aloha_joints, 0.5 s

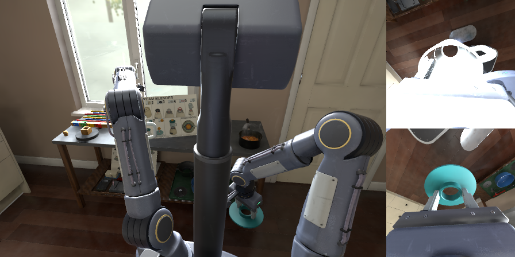R joints -34 31 10 123 -49 47 108, 342 -34 149, 23 -12 -97, 46 89 0, 55. L joints -3 18 -43 63 -4 91 137, 414 497 367, 0 0 -100, -9 -100 0, 80. Torso joints 431. Base. Camera -263 -67 811, 81 34 -48, 38 -92 0
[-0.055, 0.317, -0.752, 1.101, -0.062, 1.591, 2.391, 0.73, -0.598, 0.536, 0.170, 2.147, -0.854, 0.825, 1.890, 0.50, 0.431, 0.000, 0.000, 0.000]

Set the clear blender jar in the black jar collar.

[-0.054, 0.317, -0.752, 1.098, -0.061, 1.594, 2.391, 0.76, -0.599, 0.536, 0.170, 2.148, -0.854, 0.826, 1.890, 0.41, 0.431, 0.007, -0.022, 0.006]
